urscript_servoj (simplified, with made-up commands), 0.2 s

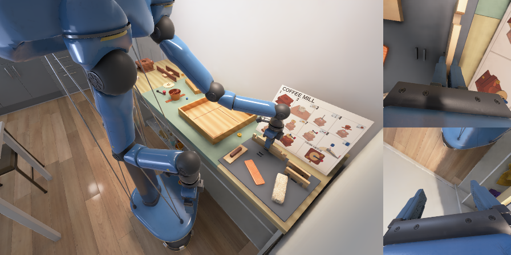R joints 20 -23 136 0 -114 -20, 269 -283 101, 0 0 -100, 0 100 0, 94. L joints -13 38 51 0 -88 -32, 633 91 44, 0 0 -100, 71 71 0, 11. Torso joints 736. Base. Camera 344 -592 753, -14 73 -67, 99 15 -4
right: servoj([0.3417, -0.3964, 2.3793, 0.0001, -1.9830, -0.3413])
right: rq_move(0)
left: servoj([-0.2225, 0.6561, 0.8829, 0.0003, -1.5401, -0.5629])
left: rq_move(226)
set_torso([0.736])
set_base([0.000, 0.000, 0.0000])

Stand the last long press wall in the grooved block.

left: servoj([-0.2226, 0.6565, 0.8842, 0.0003, -1.5417, -0.5628])
left: rq_move(254)
set_base([0.000, 0.000, 0.0005])
